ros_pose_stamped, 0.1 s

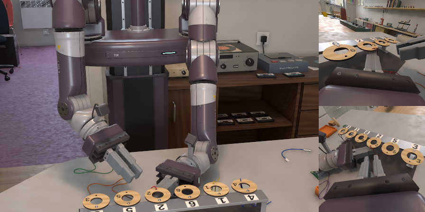R 574 -97 867, 66 55 -51, 64 -77 0, 14. L 629 -55 831, 72 -69 -5, -69 -72 -1, 0. Base. Camera 1310 -164 1303, -92 16 -35, 17 98 0
right_pose: {position: {x: 0.5742, y: -0.0972, z: 0.8666}, orientation: {x: -0.817, y: -0.294, z: -0.467, w: 0.168}}
right_gripper: {position: 0.0140}
left_pose: {position: {x: 0.6285, y: -0.0551, z: 0.8313}, orientation: {x: 0.673, y: -0.272, z: 0.639, w: 0.253}}
left_gripper: {position: 0.0000}
base: {forward: 0.0000, left: 0.0000, turn_left: 0.000}

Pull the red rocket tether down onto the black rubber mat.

right_pose: {position: {x: 0.5742, y: -0.0973, z: 0.8666}, orientation: {x: -0.816, y: -0.295, z: -0.467, w: 0.168}}
